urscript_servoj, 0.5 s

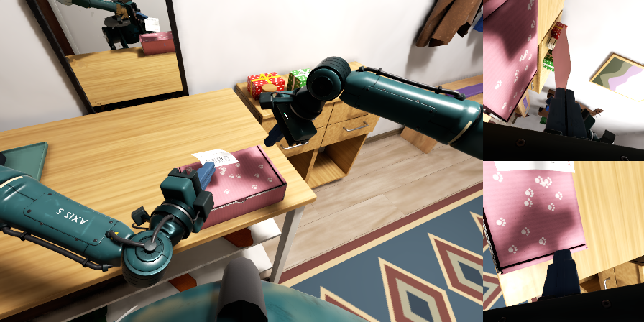R joints 79 35 -79 93 82 -67 121, 543 -72 952, 25 39 -89, 85 35 39, 0. L joints 81 37 -123 135 -27 -86 28, 435 69 966, 94 -30 -13, 17 10 98, 0. Torso joints 384. Base. Head 0 45. Camera 111 0 1314, 71 0 -71, 0 -100 0
servoj([1.3842, 0.6151, -1.3845, 1.6269, 1.4240, -1.1755, 2.1148]) # right
rq_move(255) # right
servoj([1.4120, 0.6474, -2.1446, 2.3628, -0.4763, -1.5078, 0.4888]) # left
rq_move(255) # left
set_torso([0.384])
set_base([0.000, 0.000, 0.0000])
set_head([-0.0007, 0.7849])

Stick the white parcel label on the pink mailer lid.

servoj([1.3852, 0.5202, -1.3894, 1.5118, 1.4111, -1.1538, 2.0907]) # right
servoj([1.3800, 0.5742, -2.1685, 2.2610, -0.5329, -1.4116, 0.5310]) # left
rq_move(254) # left
set_head([-0.0019, 0.7848])
